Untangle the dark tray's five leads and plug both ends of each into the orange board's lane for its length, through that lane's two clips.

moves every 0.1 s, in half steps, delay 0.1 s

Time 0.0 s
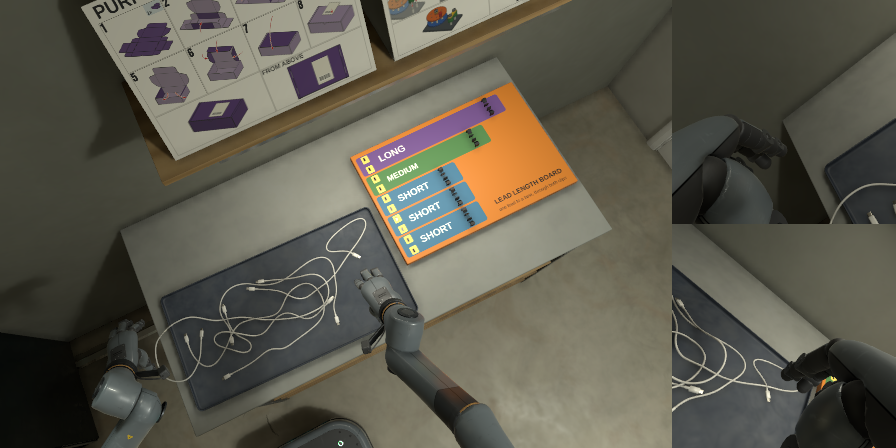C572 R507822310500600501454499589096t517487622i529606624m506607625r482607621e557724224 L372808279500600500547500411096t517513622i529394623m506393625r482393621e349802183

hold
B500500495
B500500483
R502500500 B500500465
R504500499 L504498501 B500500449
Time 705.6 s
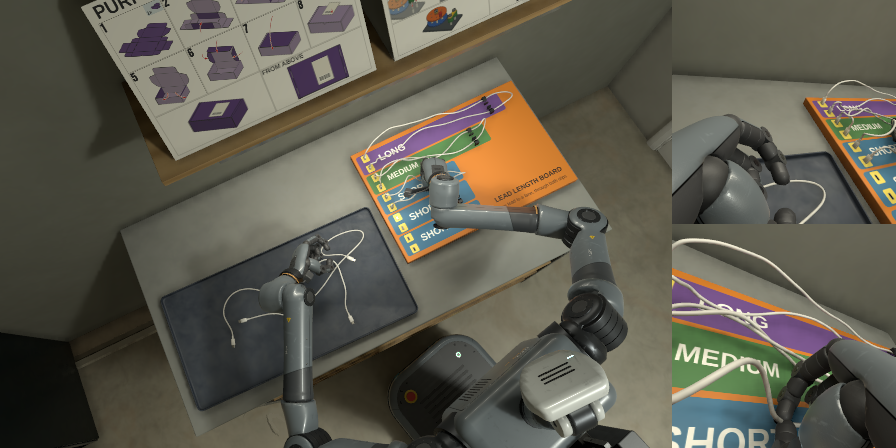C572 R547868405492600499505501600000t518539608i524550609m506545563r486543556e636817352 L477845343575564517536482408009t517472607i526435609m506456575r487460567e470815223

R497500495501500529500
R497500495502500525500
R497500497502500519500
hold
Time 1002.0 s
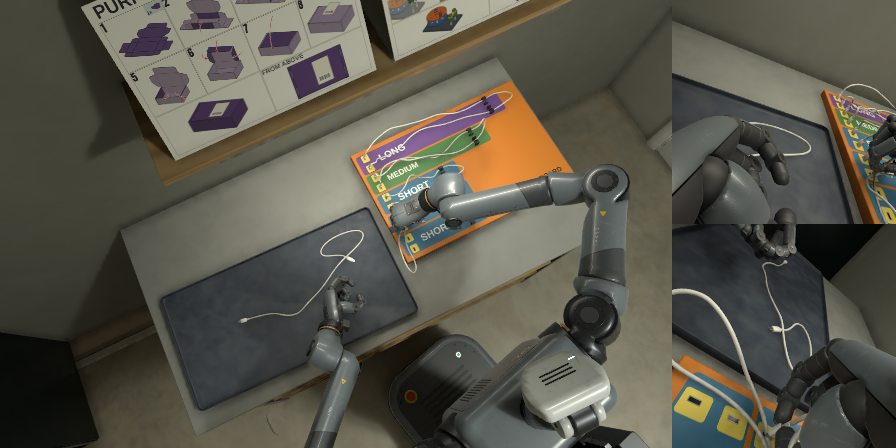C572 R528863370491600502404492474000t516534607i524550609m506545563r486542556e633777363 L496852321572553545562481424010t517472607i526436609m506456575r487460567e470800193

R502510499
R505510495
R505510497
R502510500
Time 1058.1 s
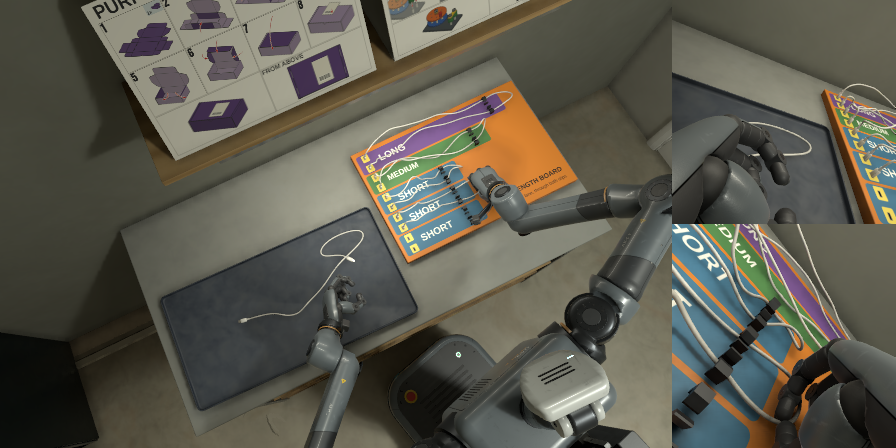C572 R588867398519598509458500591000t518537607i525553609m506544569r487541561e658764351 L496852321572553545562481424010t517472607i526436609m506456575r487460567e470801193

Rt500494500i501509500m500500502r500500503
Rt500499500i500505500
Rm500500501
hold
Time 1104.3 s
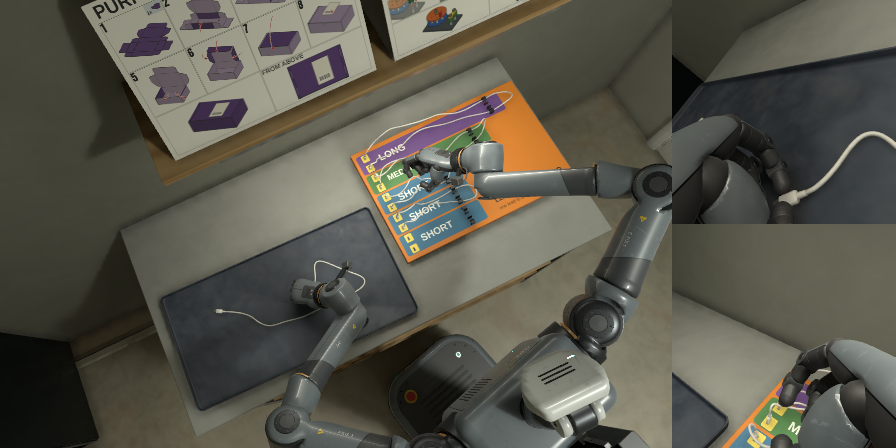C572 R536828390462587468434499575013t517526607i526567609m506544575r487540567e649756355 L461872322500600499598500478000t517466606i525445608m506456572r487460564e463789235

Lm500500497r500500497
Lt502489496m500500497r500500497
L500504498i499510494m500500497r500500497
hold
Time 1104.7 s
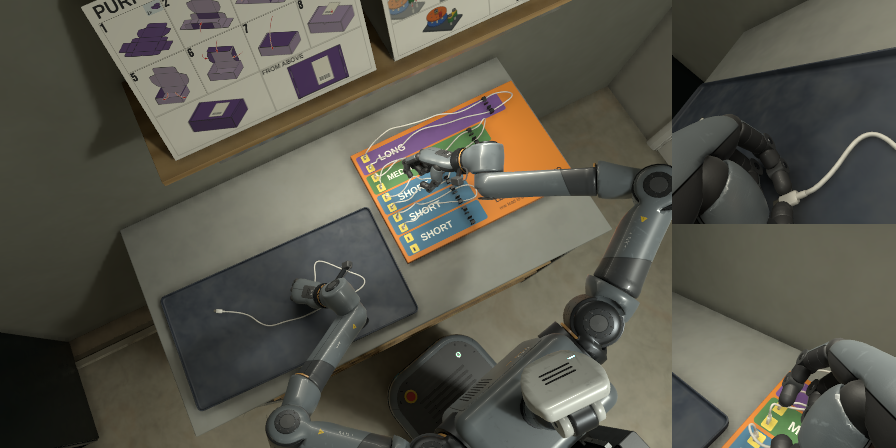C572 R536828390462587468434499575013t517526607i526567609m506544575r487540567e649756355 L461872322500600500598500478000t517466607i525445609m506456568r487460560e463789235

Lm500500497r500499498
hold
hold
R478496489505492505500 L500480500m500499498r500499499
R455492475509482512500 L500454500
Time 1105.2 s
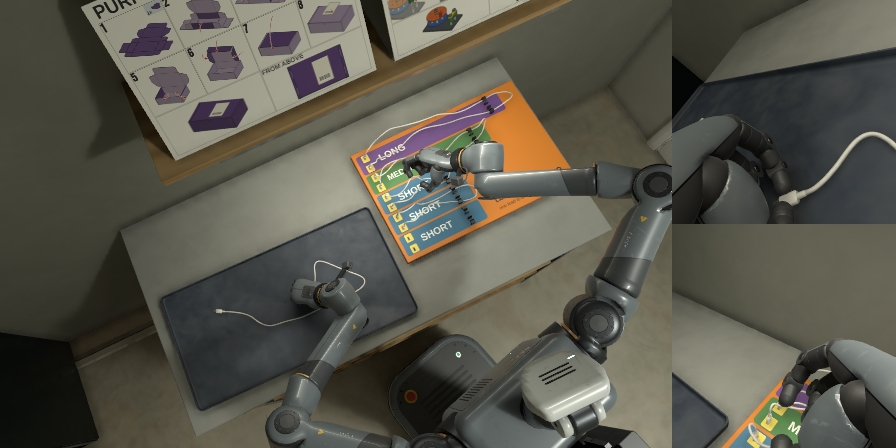C572 R536828390462587468434499575013t517526607i526567609m506544575r487540567e649756355 L461872322500600499598500478000t517466607i525445609m506456565r487459558e463789235

R437486464514474518500 L501440504502502499500
R425484460520470521500 L503442507505504495500
R420484456522468522500 L504448509516514483500
R418484456519468523500 L504454511527528472500e493468435
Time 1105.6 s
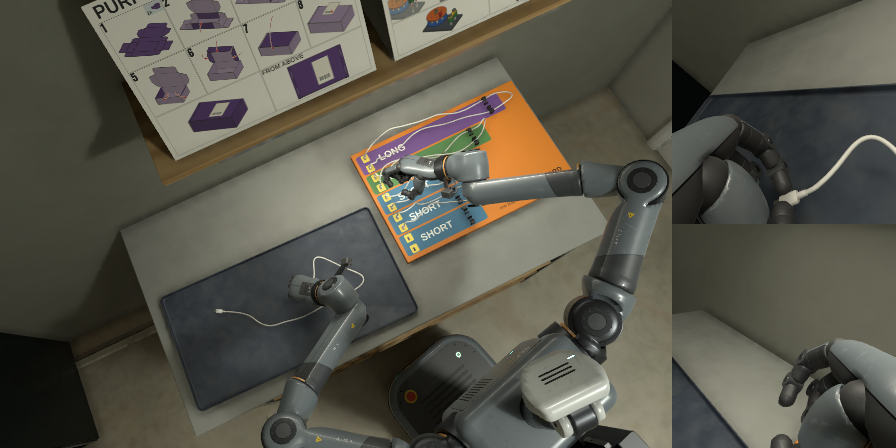C572 R521825382457585471421481559013t517526607i526567609m506544575r487540567e643759358 L462859323503600503597498475000t517466607i525445609m506455564r487458557e461784232

R418482456519468523500 L503458515535534465500e498464423
R418482456521468524500 L504456519538536462500
R418482456521466525500 L505454522538538462500
R421484459519468523500 L507456522537536464500
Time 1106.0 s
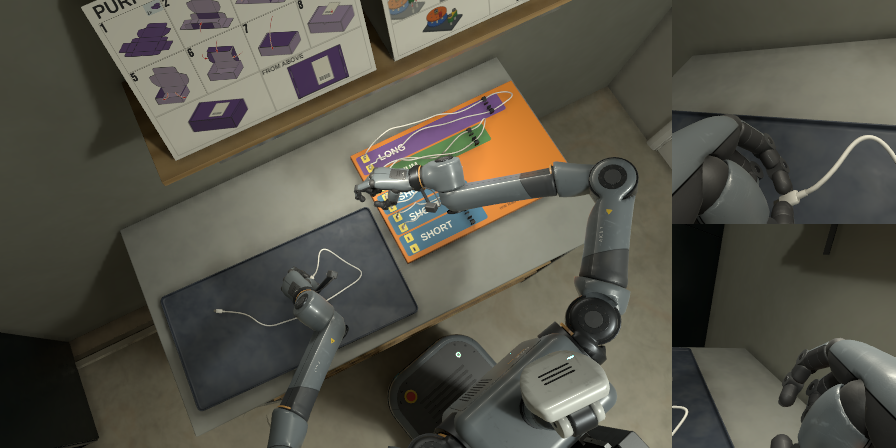C572 R502821373450582472415459533013t517526607i526567609m506544575r487540567e632766363 L464850327532592523585483449000t517466607i525445609m506455564r487458557e461777217

R430486465518472521500 L503460521536532468500
R439488469514476518500 L502466519532528471500
R447492473513480515500 L500468518527524473500e500498500
R456492477511482513500 L502474517524520479500e499516504
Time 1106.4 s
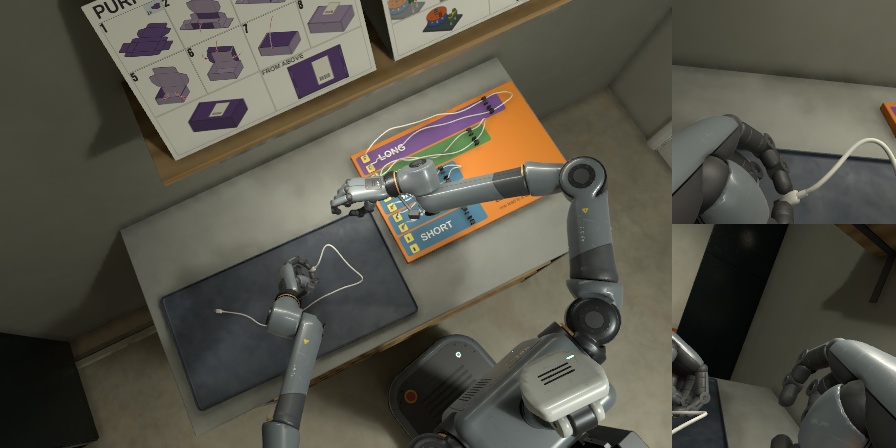C572 R487818365445578471417445509013t517526607i526567609m506544575r487540567e618768365 L466841332559574533565481427000t517466607i525445609m506455564r487458557e461774212

R467494484508486510500 L504482511518516484500e499518506
R483496492 L503490505
L504496501503502497500
hold
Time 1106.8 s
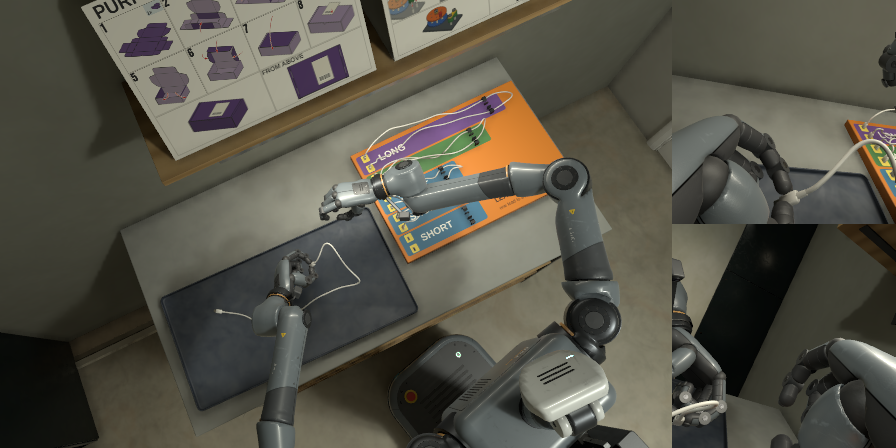C572 R481817362443576471420440500013t517526607i526567609m506544575r487540567e611769365 L466837334568564534557483419000t517466607i525445609m506455564r487458557e461776213

hold
hold
hold
L500502498
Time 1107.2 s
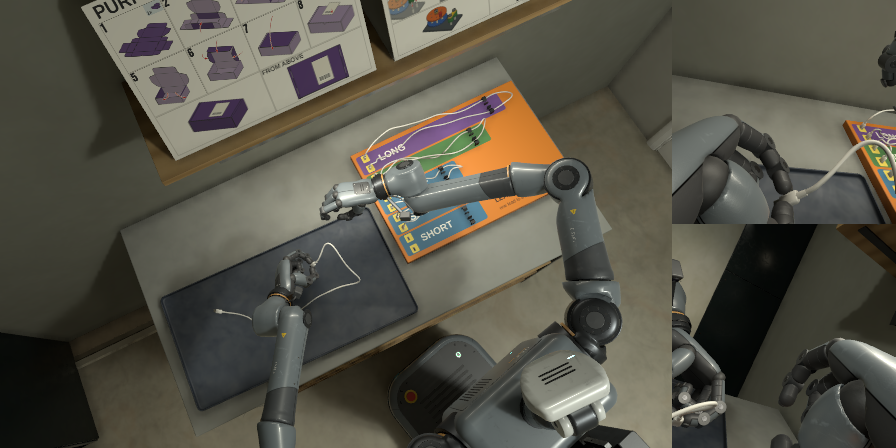C572 R481817362442576471420440500013t517526607i526567609m506544575r487540567e611769365 L467837334569564535556483419000t517466607i525445609m506455564r487458557e461777212

R500500500
hold
hold
hold
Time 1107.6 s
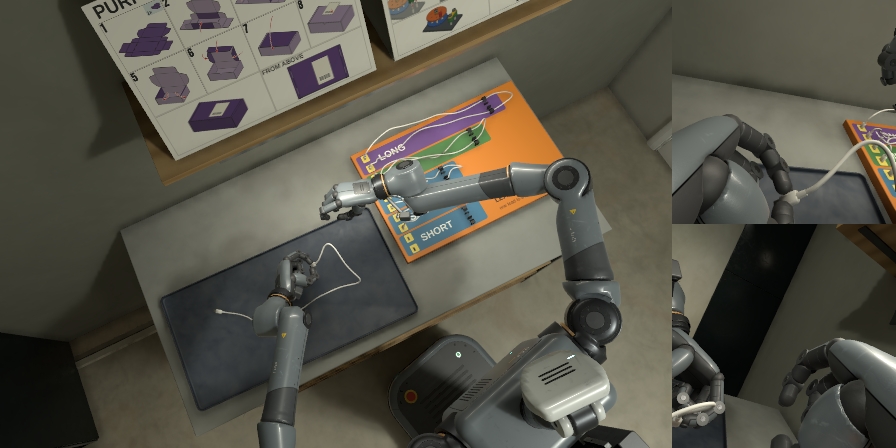C572 R481817362442576471420440500013t517526607i526567609m506544575r487540567e611769365 L467837334569564535556483419000t517466607i525445609m506455564r487458557e461777212

R487512485t500501500i500499500
R476522470502500499500
R470526462 L498500500
R468526464
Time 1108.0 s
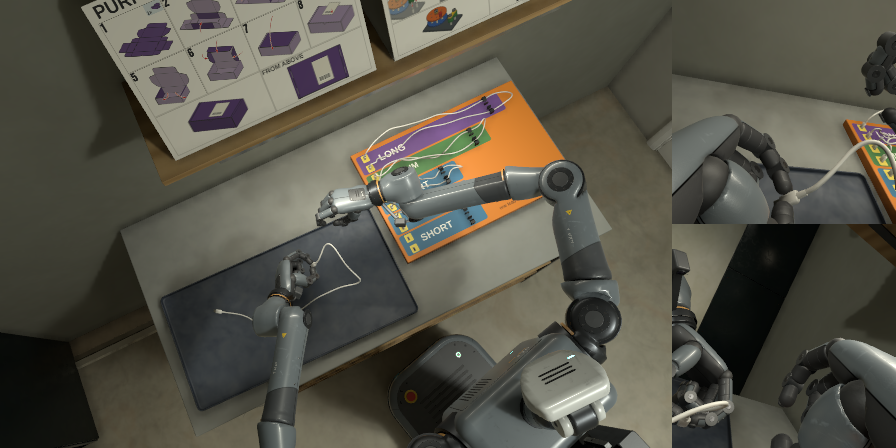C572 R477820358443577471420440499012t517527607i526566609m506544575r487540567e609773365 L467837334569564535556483419000t517466607i525445609m506455564r487458557e461777212

R469526464 L500500500
R470526462500502500500
R474528461
R479528460500500498500
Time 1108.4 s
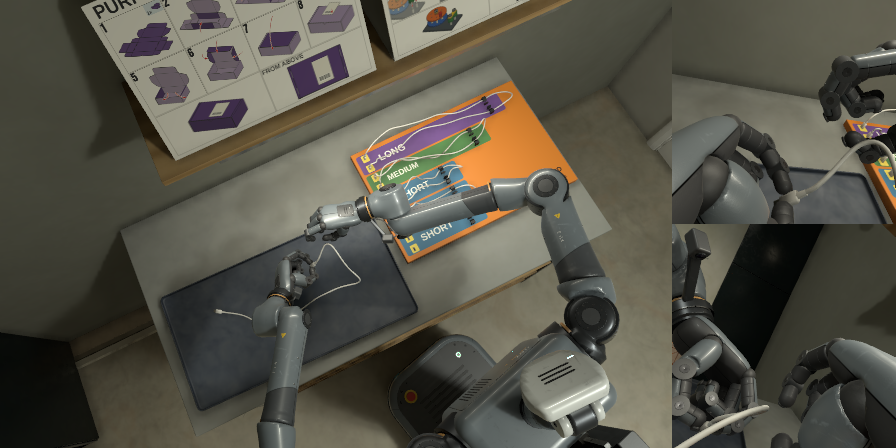C572 R470827350443577472419441500012t517527607i526566609m506544575r487540567e604783364 L466837334569564535556483419000t517466607i525445609m506455564r487458557e461777212

R487526458
R496522458
R505518462
R507510469
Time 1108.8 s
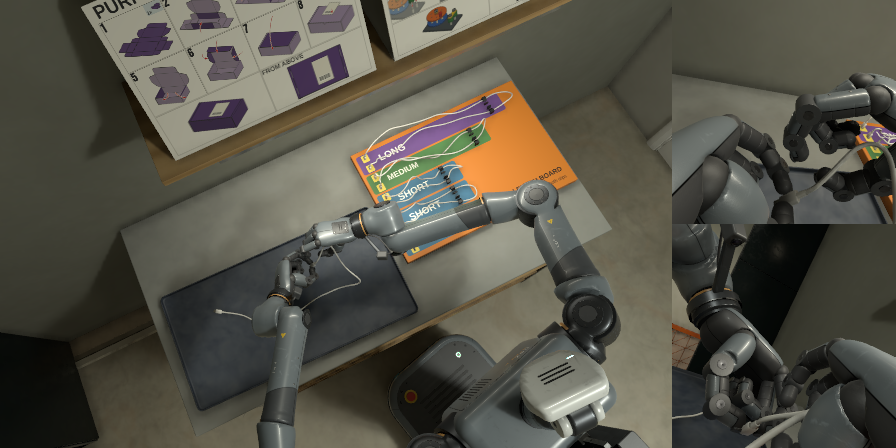C572 R468832341444578472419442500012t517527607i526566609m506544575r487540567e602795361 L466837334569564535556483419000t517466607i525445609m506455564r487458557e461777212

R505504481
hold
hold
hold
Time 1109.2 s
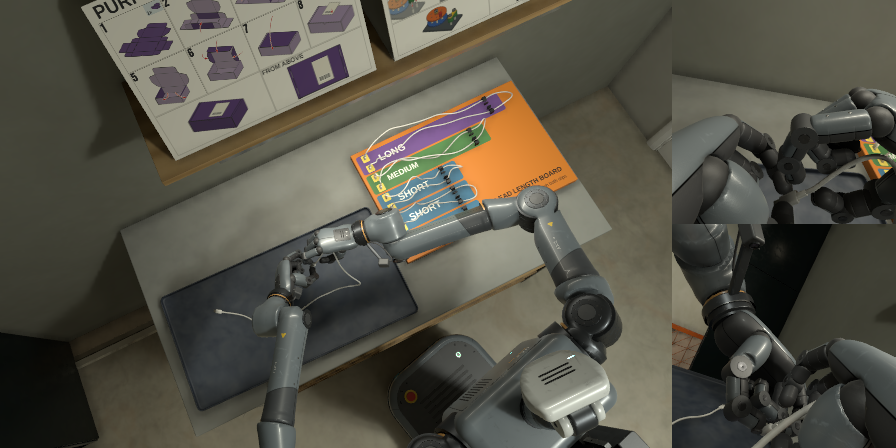C572 R469833338444578472419442500012t517527607i526566609m506544575r487540567e603801360 L466837334569564535556483419000t517466607i525445609m506455564r487458557e461777212

hold
hold
Li499511493r500499499
hold
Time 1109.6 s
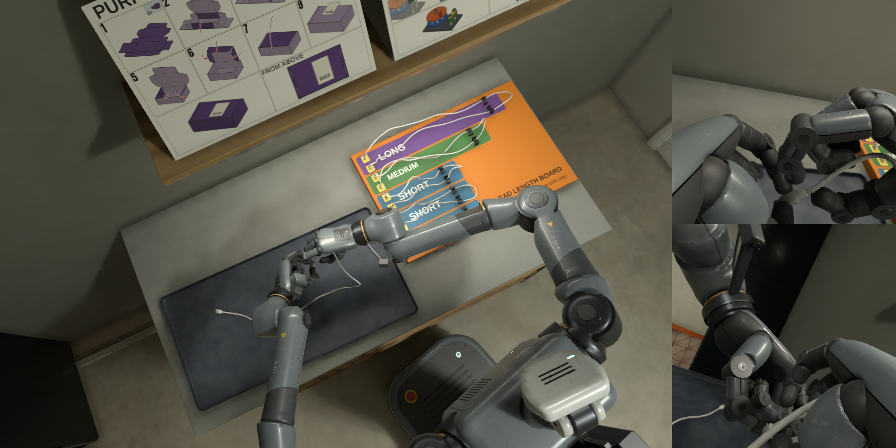C572 R469833338444578472419442500012t517527607i526566609m506544575r487540567e603801360 L467837334569564535556483419000t517466607i525445609m506455564r487458557e461777212

R497504497500502500500t500504500i500495500
R491510494500504500500t500503499i500496498
R489512493500504498500t499500500i500498500
R493508496t500499500i500498500
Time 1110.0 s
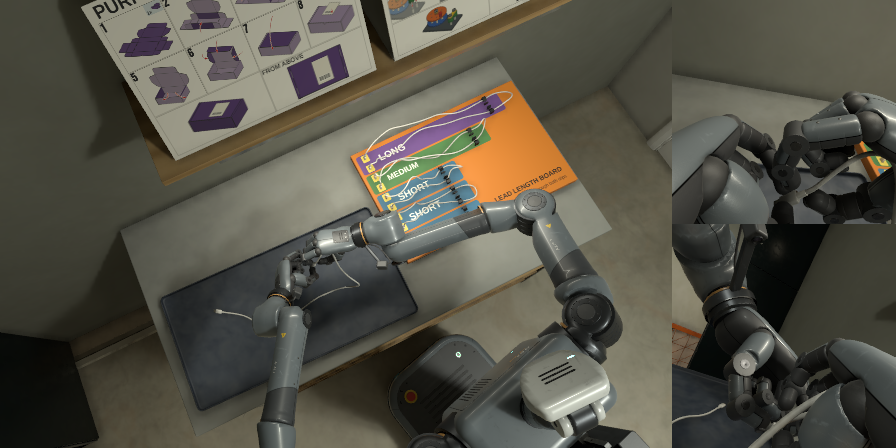C572 R468835337444578472419442501007t518530607i525562608m506544575r487540567e603803359 L467837334569564535556483419000t517466607i525445609m506455564r486457556e461777212

Rt501505498i500493497m500500498r500500498
Rt500502500i500499500m500499500r500499500
Rt500503499i500497499r500500499
Rt499499501i500501502m500500501r500500501
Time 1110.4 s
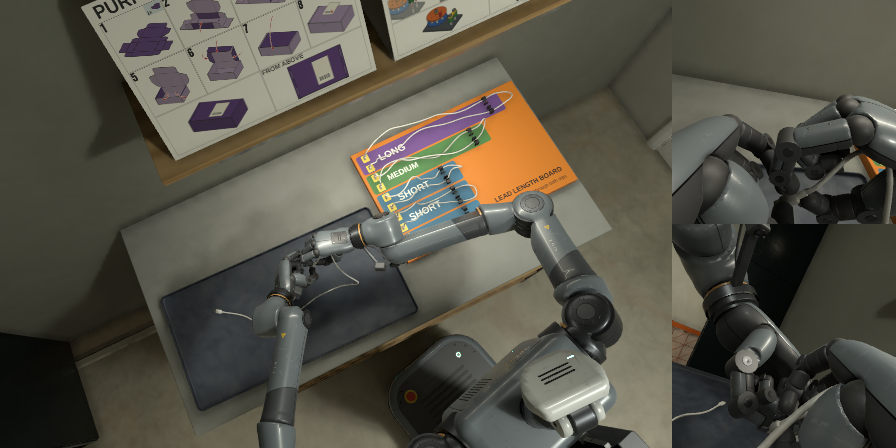C572 R467835337444578473418442501003t518532606i525559607m506544574r487540566e602805358 L466837334569564535556483419000t517466607i525445609m506455564r486457556e461777212

Rt500503501i500496501
Rt500503501
Rt500504500i499495500
Rt500499500i500495500
Ri500495500
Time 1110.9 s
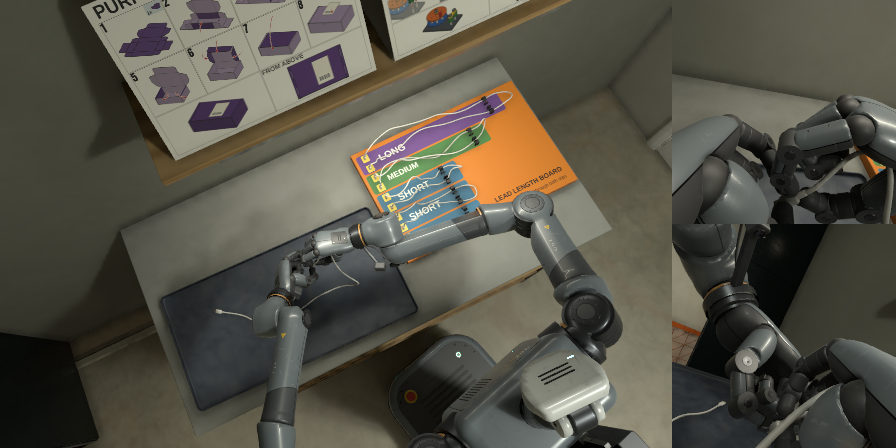C572 R467835337444578473418442501000t517534607i525556609m506544575r487540566e602805358 L466837334569564535556483419000t517466607i525445609m506455564r486457556e461777212

Ri500495500
Rt500502500i500498499
Rt501509497i499494496m500500498r500500498
Rt501512496i499491494m500500497r500500497
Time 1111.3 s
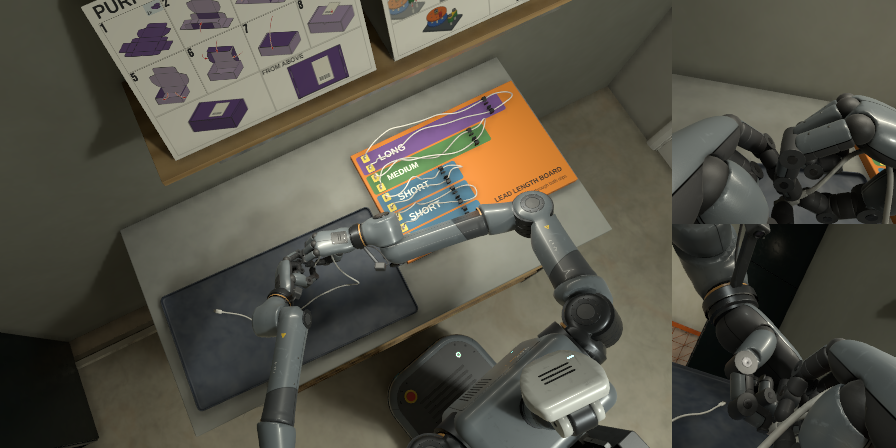C572 R467835337444578473418442501000t517533608i524551609m506544575r487540567e602805358 L467837334569564535556483419000t517466607i525445609m506455564r486457556e461777212

hold
Rt502509496i499493495m500500497r500500497
R500498500i500492495m500500497r500500497
Rm500500497
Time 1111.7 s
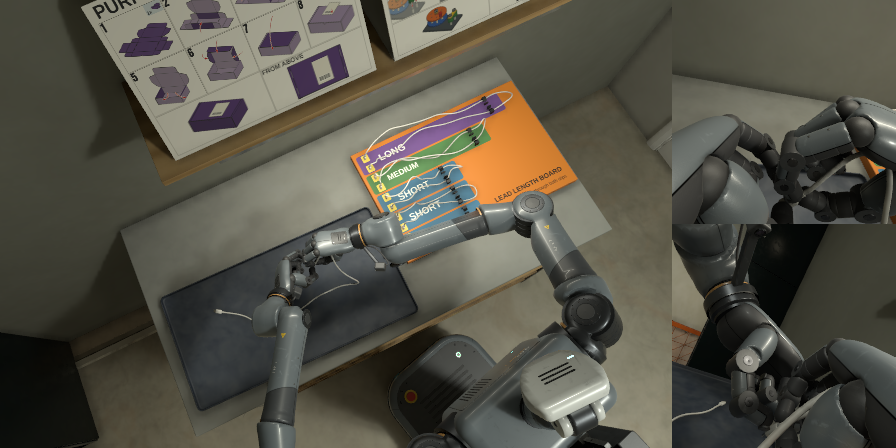C572 R467836337444578473418442501000t516535608i524551609m506544572r487540563e602805358 L466837334569564535556483419000t517466607i525445609m506455564r486457556e461777212

Rm500500497r500500497
hold
Rm500500497r500501497
hold
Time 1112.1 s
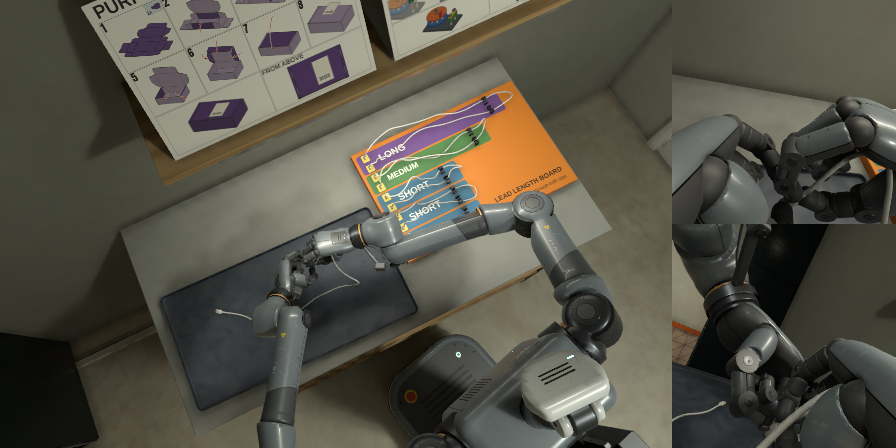C572 R467835337444578473418442501000t516535608i524551609m506544569r487540560e602805358 L466837334569564535556483419000t517466607i525445609m506455564r486457556e461777212

R500498500
Rm500500497r500501498
hold
hold
hold
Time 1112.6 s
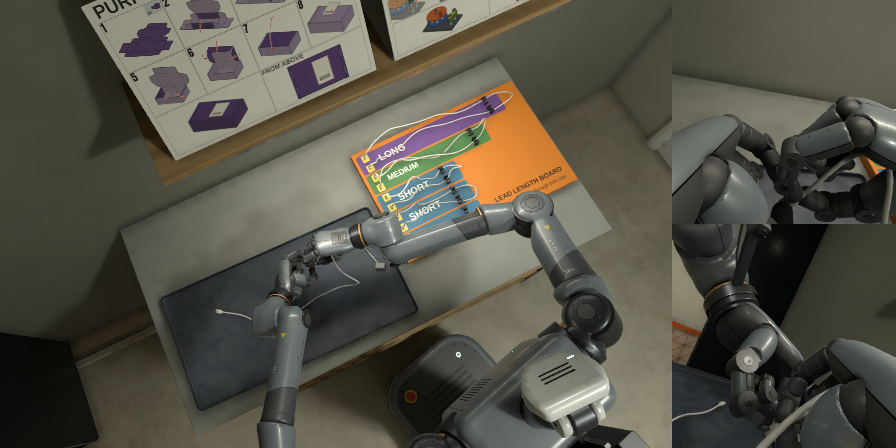C572 R467835337444578473418442501000t516535608i524551609m506544565r487542557e602805358 L466837334569564535556483419000t517466607i525445609m506455564r486457556e461777212

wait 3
Lt504490496i499511492
hold
hold
Rt503510496m500501499r500501500
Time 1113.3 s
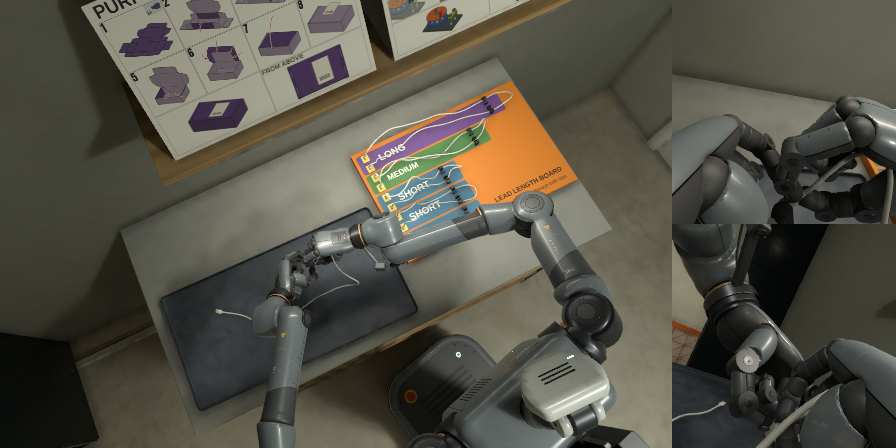C572 R467835337444578473418442501000t516535608i524551609m506544564r487542556e602805358 L466837334569564535556483419000t517466607i525445609m506455564r486457556e461777212

R500498500t503512494i499490493
Rt503510495i499491494
Rt503512494i499490493
Rt504515493i499488491 Lt502492497i499508495
